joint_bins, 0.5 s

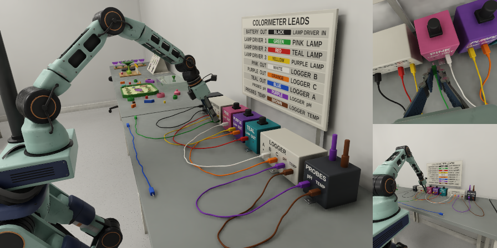R joints -25 46 -7 81 -8 30 28, 693 199 848, 42 -1 -91, -2 -100 0, 13. Torso joints 282. Base. Camera 233 -973 1266, 25 91 -33, 95 -29 -7

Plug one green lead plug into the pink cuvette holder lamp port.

134 134 131 118 129 131 123 0 128 128 128 128
